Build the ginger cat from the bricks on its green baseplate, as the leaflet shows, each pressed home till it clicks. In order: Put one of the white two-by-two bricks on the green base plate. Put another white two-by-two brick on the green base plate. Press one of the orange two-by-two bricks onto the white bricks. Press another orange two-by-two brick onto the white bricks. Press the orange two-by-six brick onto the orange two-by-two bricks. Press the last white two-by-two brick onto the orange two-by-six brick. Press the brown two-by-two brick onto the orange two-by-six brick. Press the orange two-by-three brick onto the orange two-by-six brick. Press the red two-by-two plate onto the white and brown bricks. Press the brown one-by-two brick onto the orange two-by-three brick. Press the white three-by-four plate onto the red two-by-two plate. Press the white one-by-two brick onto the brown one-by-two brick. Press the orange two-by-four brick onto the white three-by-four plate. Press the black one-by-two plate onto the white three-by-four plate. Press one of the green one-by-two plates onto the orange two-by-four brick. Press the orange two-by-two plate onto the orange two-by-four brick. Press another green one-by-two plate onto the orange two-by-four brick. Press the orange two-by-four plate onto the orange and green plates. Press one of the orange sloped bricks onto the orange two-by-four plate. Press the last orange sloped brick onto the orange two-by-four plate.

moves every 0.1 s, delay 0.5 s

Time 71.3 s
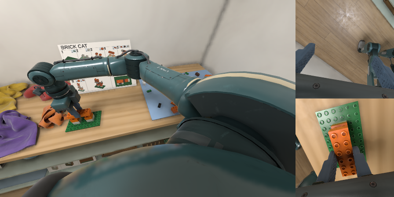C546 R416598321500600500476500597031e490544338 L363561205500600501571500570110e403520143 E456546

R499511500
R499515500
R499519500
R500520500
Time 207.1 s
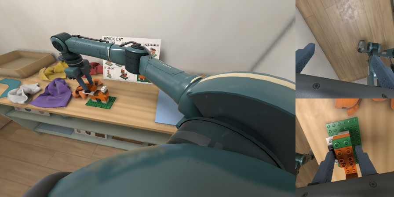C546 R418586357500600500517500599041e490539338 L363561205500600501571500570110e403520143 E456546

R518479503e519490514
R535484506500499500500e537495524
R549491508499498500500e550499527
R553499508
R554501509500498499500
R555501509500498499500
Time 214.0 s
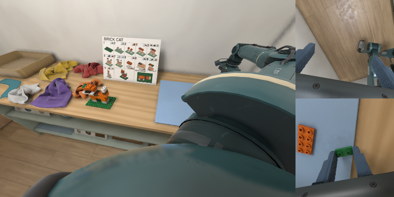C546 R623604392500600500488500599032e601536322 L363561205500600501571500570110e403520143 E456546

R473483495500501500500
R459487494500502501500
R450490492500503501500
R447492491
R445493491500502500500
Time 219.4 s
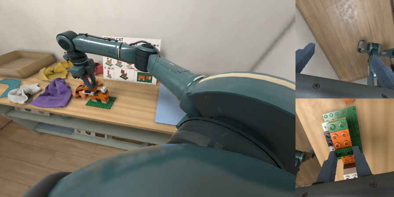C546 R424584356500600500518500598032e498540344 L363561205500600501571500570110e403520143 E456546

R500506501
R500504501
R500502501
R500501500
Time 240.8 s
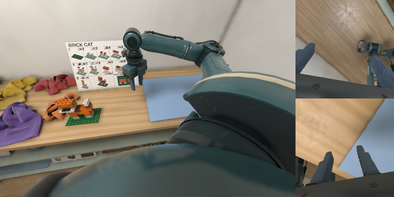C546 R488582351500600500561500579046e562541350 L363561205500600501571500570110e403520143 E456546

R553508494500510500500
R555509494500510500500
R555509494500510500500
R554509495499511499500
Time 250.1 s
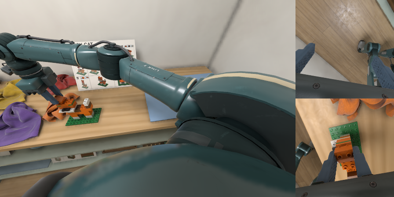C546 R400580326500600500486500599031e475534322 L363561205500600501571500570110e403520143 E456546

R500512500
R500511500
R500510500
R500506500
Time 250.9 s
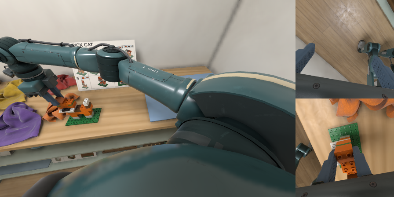C546 R399582326500600501486499599031e474535322 L363561205500600501571500570110e402520143 E456546

R500502500500500500514
R500502500500500500510
hold
R500500500
hold
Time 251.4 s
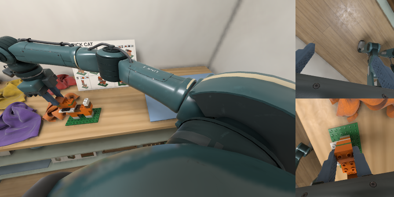C546 R400581326500600500486500599031e474535322 L363561205500600501571500570110e403520143 E456546

hold
hold
R500490500e499492499
R503480501500500500505e500486501
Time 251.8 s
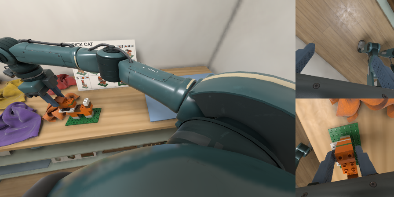C546 R400582326500600500486500599041e474535322 L363561205500600501571500570110e403520143 E456546

R515474503500501498500e509485511 Le500498500
R529477507500503496500
R543485510500505494500
R551495511500506492500
R555498511500506491500e539491532
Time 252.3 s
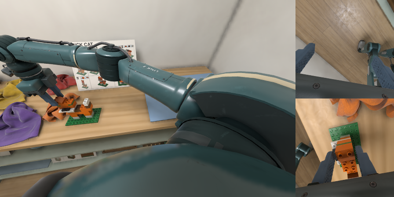C546 R400579326500600500486500599042e474534321 L363561205500600500571500570110e403520143 E456546

R555498510500505491500e540480527
R555498509500506492500e539475522
R554499508499506492500e540476518
R552500508499506493500e540484516
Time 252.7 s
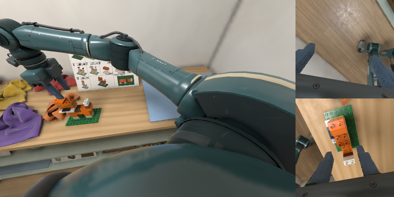C546 R413572329506600501491500600046e482530330 L363561205500600501571500570110e403520143 E456546

R549501508499506494500e539495515
R547502508499506496500e538499513
R544503508499506497500e539496510
R541504508500506498500e539493507
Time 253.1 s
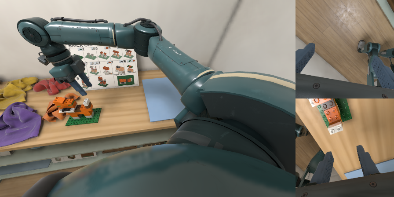C546 R436571333518598501499499600046e498524343 L363561205500600501571500570110e403520143 E456546

R540505508500506499500e540497506
R540506508500505499500e540502505
R540506508500505499500e539505503
R538505508500506500500e539506501
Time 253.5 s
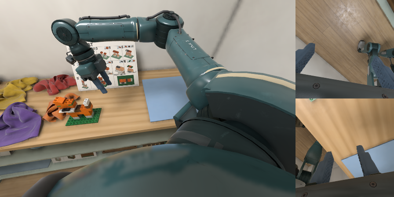C546 R457571337524597498507500600046e515520349 L363561205500600501571500570110e403520143 E456546

R538506508499506500500
R539506508499506499500
R538506508500505499500
R538505508500505500500
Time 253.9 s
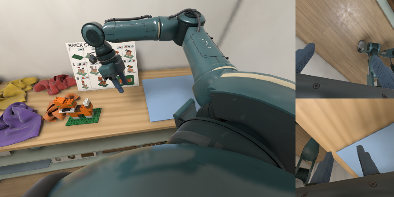C546 R474574341525597497515500599046e532519352 L363561205500600501571500570110e403520143 E456546

R539505508500506500500
R539506509500506499500
R538506508500505499500
R538506508500505500500
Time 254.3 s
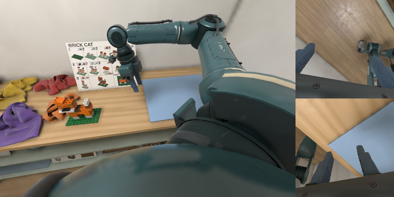C546 R490576344525597494524500597046e549522352 L363561205500600501571500570110e403520143 E456546

R538505508500506500500
R538505508500506499500
R537506508500505499500
R538506508500505500500
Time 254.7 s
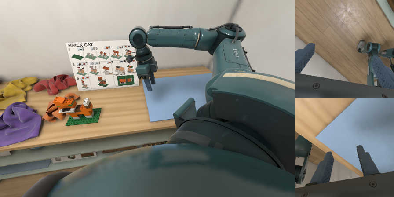C546 R506579348524597492532500595046e566527348 L363561205500600501571500570110e403520143 E456546

R538506508500506500500
R538506508500506499500
R538506508500506499500
R538505508500505500500
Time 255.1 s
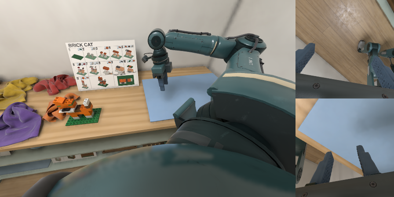C546 R522581351524597490539500592046e581533341 L363561205500600501571500570110e403520143 E456546

R537505508500505500500
R538506508500506499500
R538506508500506499500
R538506508500505500500e514497479
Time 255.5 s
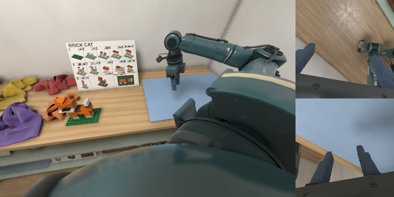C546 R539583355523597488547500588046e592539332 L363561205500600501571500570110e403520143 E456546

R537505508501505500500e512490481
R537505509501506499500e511489482
R537505509500506499500e509488486
R538506508500505500500e507485486 Le500500500
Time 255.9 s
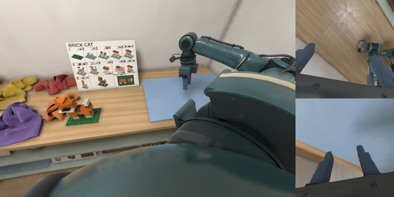C546 R555586359522597486554500584046e601543322 L363561205500600501571500570110e403520143 E456546

R538506508500505500500e506488487
R537505508501505500500
R537505509501506499500
R537506509500506499500
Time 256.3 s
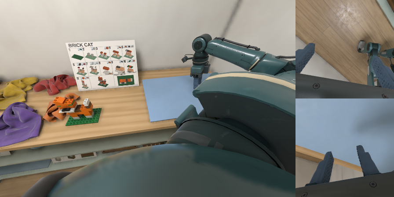C546 R570588363520597484561500579046e606540314 L363561205500600501571500570110e403520143 E456546

R537506509500506500500
R537506508500505500500
R538506508500505500500
R537506509500505499500
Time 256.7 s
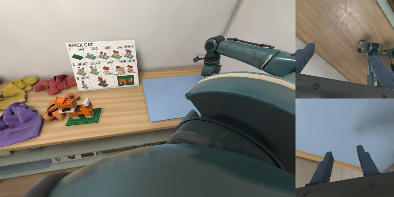C546 R586591366519597483567500574046e608536309 L363561205500600501571500570110e403520143 E456546

R536505509501505499500
R537505508500506499500
R538506508500506500500e495504512
R536506509500505500500e494507514
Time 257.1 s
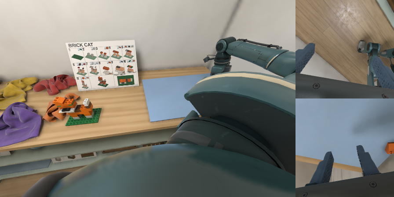C546 R602593370517597481573501568046e609535308 L363561205500600501571500570110e403520143 E456546

R535506509501505499500e492505516
R533509509501505499500
R531513508500505499500
R522515506500503500500
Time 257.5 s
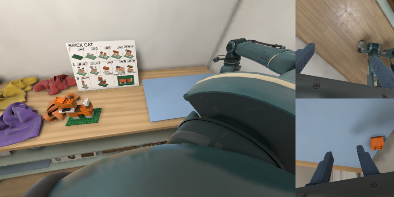C546 R618596374516597479579500562046e608535310 L363561205500600501571500570110e403520143 E456546

R513515504
R506510502
R502504501501501499500
R500500501
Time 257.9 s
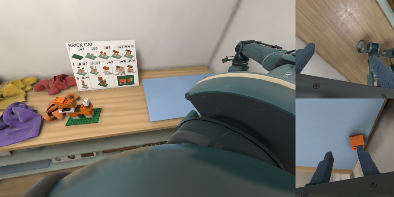C546 R633599378514597478583500555046e604537317 L363561205500600501571500570110e403520143 E456546

R500500501500500500500
hold
R500500500
R500500500
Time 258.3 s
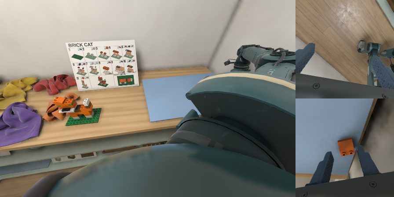C546 R638604379514597478584500554046e599539324 L363561205500600501571500570110e403520143 E456546

R501506500
R501512500
R501514500500499500500
R500513501
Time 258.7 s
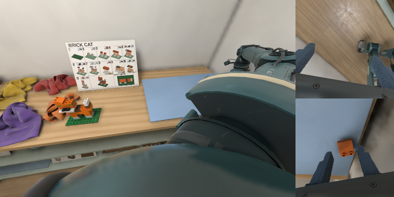C546 R638604380514597478584500553046e599539325 L363561205500600500571500570110e403520143 E456546

R500510501
R500507500
hold
hold
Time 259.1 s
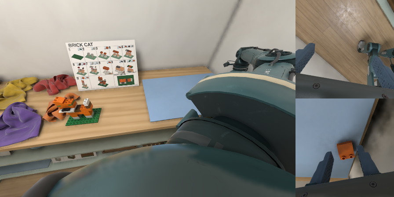C546 R638607379514597478584500553046e598539325 L363561205500600500571500570110e403520143 E456546

R501500500
R501500500500500500460
R500500500500500500460
R499500500500500500460
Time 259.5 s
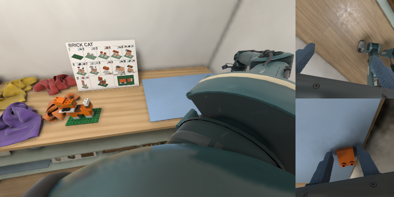C546 R638611380514597478584500554046e597540327 L363561205500600501571500570110e403520143 E456546

R500500500500500500464
hold
hold
hold
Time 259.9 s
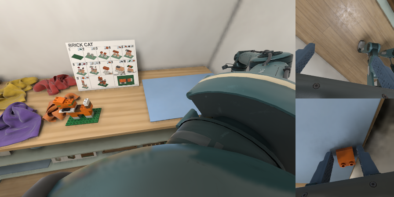C546 R638611380514597478584500554041e597540327 L363561205500600501571500570110e403520143 E456546

hold
R499491500
R499482500
R501477499
R501479499
R500488500
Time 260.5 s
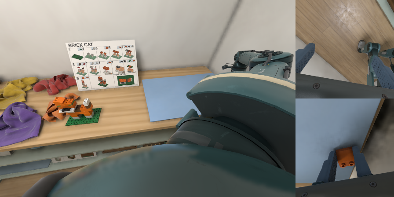C546 R638611380514597478584500554031e597540327 L363561205500600501571500570110e403520143 E456546

R500496500
hold
hold
R491496500
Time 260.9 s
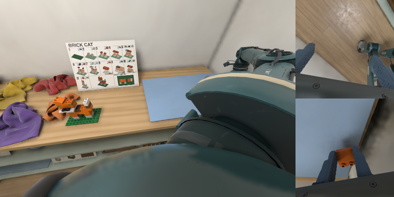C546 R638605380514597479584500554031e599539325 L363561205500600501571500570110e403520143 E456546

R481492499
R467493498
R455497497
R446500498
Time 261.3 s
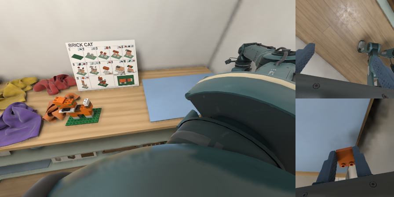C546 R638602380514597478584500554031e599538324 L363561205500600500571500570110e403520143 E456546

R444501497
R443501497e503503495
R445502497
R454510498
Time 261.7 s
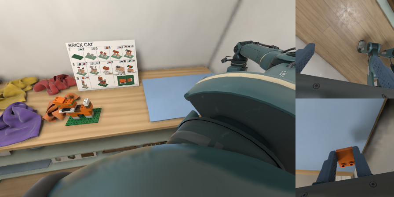C546 R628599379514597479584499554031e603537319 L363561205500600501571500570110e403520143 E456546

R467520498
R483524499
R494523500
R500517500
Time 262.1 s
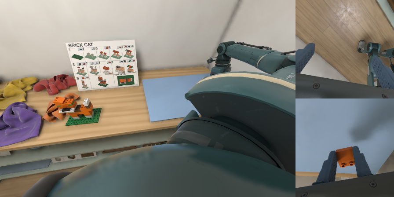C546 R605600377515597479584499554031e605537315 L363561205500600500571500570110e403520143 E456546

R500511500501500500515
R500505500
R500502500500500500500
hold
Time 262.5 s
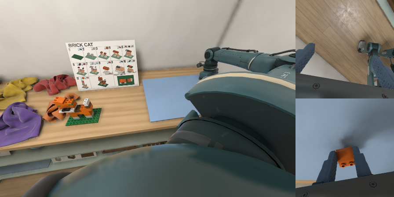C546 R593607376514597478584500554031e604537318 L363561205500600500571500570110e403520143 E456546

hold
hold
R500492500501500501500
R501486500503500502500
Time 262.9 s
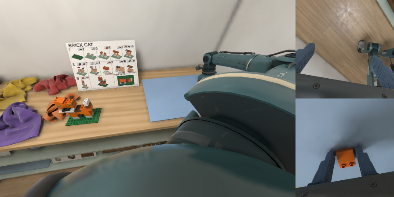C546 R593612376514597479584500554045e603537318 L363561205500600501571500570110e403520143 E456546

R501486498506500504500
R502491497509500506500
R502493496511500507500e514503473
R502494497511500507500e511507472
R502495497509500505500e509505478
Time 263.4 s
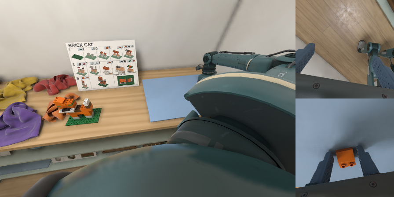C546 R593611376514597479584500554046e603537318 L363561205500600500571500570110e403520143 E456546

R501497498506500503500
R500498499503500502500
hold
hold
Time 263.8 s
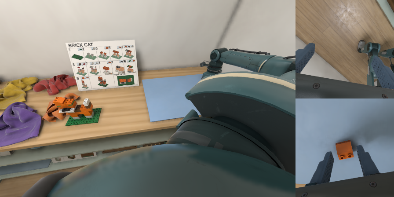C546 R594606375506599491584500554046e608537309 L363561205500600501571500570110e403520143 E456546

hold
R501506499
R502513498
R502515498
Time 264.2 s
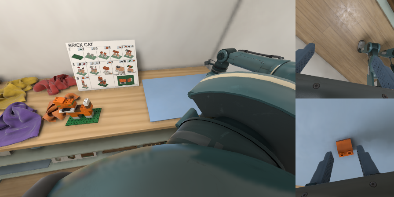C546 R594604375500600500584500554046e611538302 L363561205500600501571500570110e403520143 E456546

R501514499
R500511499
R500508500
R500504500
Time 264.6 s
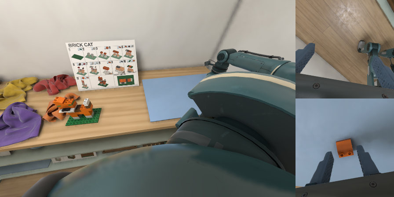C546 R594606374500600500584500554046e611539302 L363561205500600501571500570110e403520143 E456546

hold
hold
R500500500500500500460
R500500500500500500460
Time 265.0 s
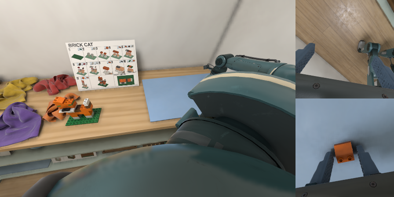C546 R595611374500600500584500554046e611539302 L363561205500600501571500570110e403520143 E456546

R500500500500500500460
R500500500500500500466
hold
hold
hold
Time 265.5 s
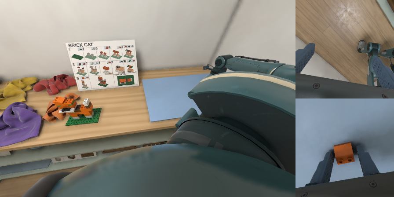C546 R595612374500600500584500554044e611539303 L363561205500600501571500570110e403520143 E456546

hold
R500490500
R500481500
R500477500
R500480500
R500488500
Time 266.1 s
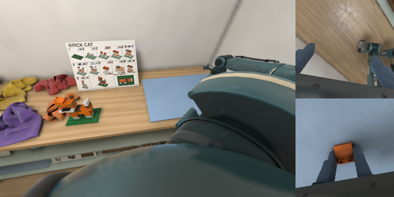C546 R595612374500600500584500554031e611539303 L363561205500600501571500570110e403520143 E456546

hold
hold
hold
R495492499
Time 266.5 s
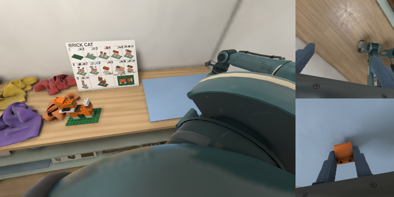C546 R595604374500600500584500554031e611538302 L363561205500600501571500570110e403520143 E456546

R487484497500498500500e502501498
R472482493500495500500e500502499
R458485490500493500500
R450488489500491500500
R447490488499490500500
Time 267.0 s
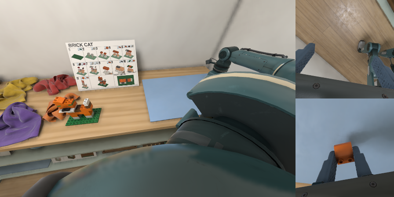C546 R595602374500600500584500554031e611537301 L363561205500600501571500570110e403520143 E456546

R445491487499490501500
R445491487500491501500e492503520
R446491488500491501500
R445490488500490501500
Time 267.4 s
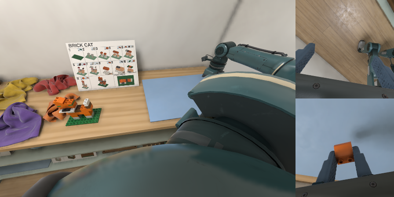C546 R584596371500600501581499559031e611538301 L363561205500600500571500570110e403520143 E456546

R446491487499490500500
R445491487500490500500
R446491488500491500500
R446491487500491501500
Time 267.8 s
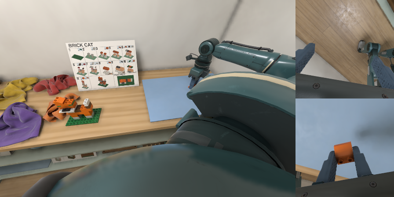C546 R561592365500600500572500570031e609537307 L363561205500600501571500570110e403520143 E456546

R445491487500490501500
R446491487500490500500
R446491488499490500500
R446491488499490501500e454495533 Le500500500
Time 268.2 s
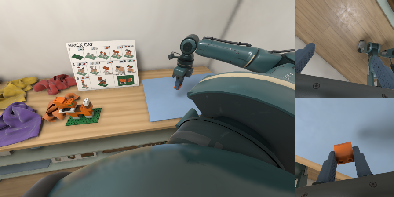C546 R538587360501600500561499580031e602537320 L363561205500600500571500570110e403520143 E456546

R446490487500491501500
R446490487501491501500
R446491487500490500500
R446491487500490500500
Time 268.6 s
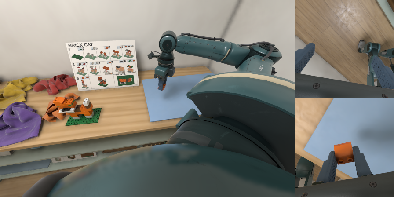C546 R515583354501600501549499587031e587537336 L363561205500600500571500570110e403520143 E456546

R446491487500491501500
R446491487500491501500
R445491487500490501500e445491503
R446491487500490500500
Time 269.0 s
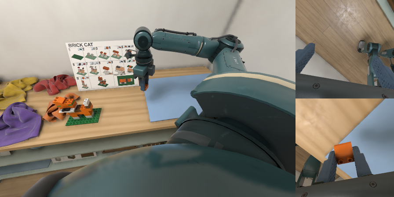C546 R492580348500600500536500593031e567535349 L363561205500600500571500570110e403520143 E456546

R446492487500490500500
R446494487500490501500
R446496488501490501500
R446498488501490501500
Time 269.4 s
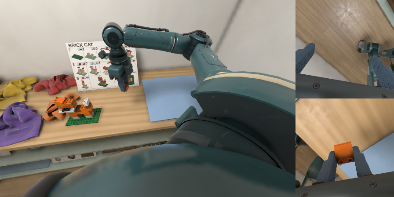C546 R469576342500600500522500597031e542533354 L363561205500600500571500570110e403520143 E456546

R445499487500490501500
R446501488500491501500e450494473
R449505489501491500500
R456509491501492501500
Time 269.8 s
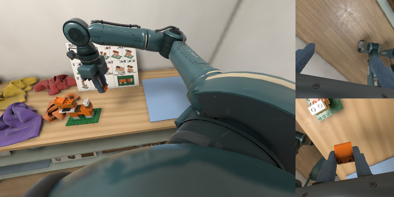C546 R446573336501600499508501600031e518531352 L363561205500600500571500570110e403520143 E456546

R472515494500495501500
R488518499500498501500
R497513502
hold
